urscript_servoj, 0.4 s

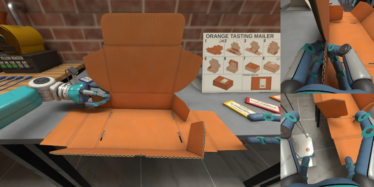R joints -27 55 -2 133 99 -51 60, 251 -245 855, 28 83 -49, 69 -52 -50, 121, tips 0 -67 123, 67 0 123, 0 67 123, -67 0 123. L joints 22 24 -15 77 109 -75 50, 457 125 842, 1 -99 -16, -70 -12 70, 0, tips 0 5 123, 8 0 123, 0 -9 121, -6 0 122. Torso joints 432. Base. Head 0 33. Camera 165 0 1045, 84 0 -54, 0 -100 0
servoj([-0.4708, 0.9547, -0.0321, 2.3149, 1.7328, -0.8858, 1.0400]) # right
rq_move(11) # right
set_thumb([0.000, -0.067, 0.123]) # right
set_index([0.067, 0.000, 0.123]) # right
set_middle([0.000, 0.067, 0.123]) # right
set_ring([-0.067, 0.000, 0.123]) # right
servoj([0.3919, 0.4272, -0.2591, 1.3521, 1.8937, -1.3151, 0.8687]) # left
rq_move(254) # left
set_thumb([0.000, 0.005, 0.123]) # left
set_index([0.008, 0.000, 0.123]) # left
set_middle([0.000, -0.009, 0.121]) # left
set_ring([-0.006, 0.000, 0.122]) # left
set_torso([0.432])
set_base([0.000, 0.000, 0.0000])
set_head([0.0011, 0.5743])

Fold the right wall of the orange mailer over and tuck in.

servoj([-0.6352, 0.6200, -0.0670, 2.0107, 1.9792, -0.9751, 0.4877]) # right
rq_move(12) # right
set_ring([-0.066, 0.000, 0.123]) # right
servoj([0.3917, 0.4270, -0.2600, 1.3523, 1.8908, -1.3140, 0.8669]) # left
rq_move(255) # left
set_thumb([0.000, -0.021, 0.101]) # left
set_index([-0.029, 0.001, 0.089]) # left
set_middle([0.000, 0.022, 0.096]) # left
set_ring([0.028, 0.001, 0.088]) # left
set_base([0.000, 0.000, 0.0001])
set_head([-0.0015, 0.5742])
